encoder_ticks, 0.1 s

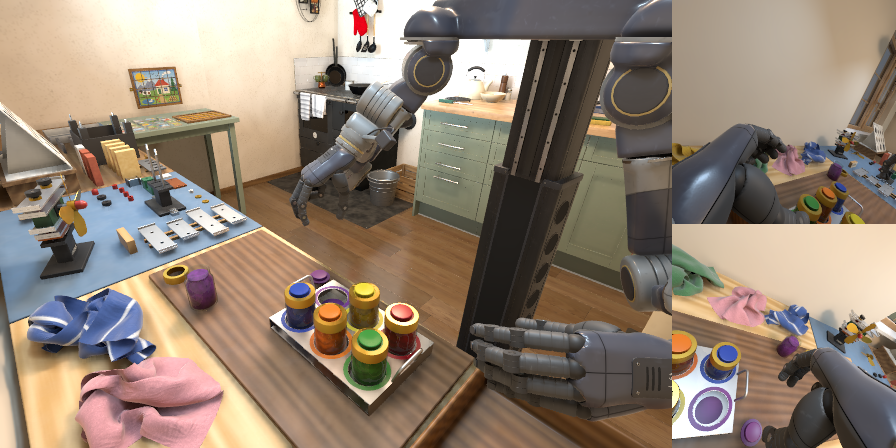R joints 41 36 -74 128 3 -115 58, 407 -156 206, 2 -1 -100, 94 -33 2, 57, tips 15 11 124, 23 83 126, 7 83 126, -10 40 66, -21 39 59. L joints 88 22 -55 91 100 -84 -14, 435 252 236, 7 -92 -38, -95 6 -32, 76, tips 15 -1 124, 21 -93 126, 4 -92 125, -12 -92 121, -28 -94 108. Torso joints 640. Base. Camera 757 375 524, -52 -72 -47, -81 59 0
2519,2452,1207,3502,2087,744,2707,57,15,11,124,23,83,126,7,83,126,-10,40,66,-21,39,59,3051,2298,1427,3087,3187,1092,1883,76,15,-1,124,21,-93,126,4,-92,125,-12,-92,121,-28,-94,108,640,0,0,2048

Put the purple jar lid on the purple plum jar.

2686,2374,1070,3500,2000,799,2719,58,15,10,124,23,84,126,6,83,126,-10,40,66,-21,39,59,3051,2298,1427,3087,3187,1092,1884,77,15,-1,124,21,-93,125,4,-92,125,-12,-92,121,-28,-95,107,640,0,0,2048
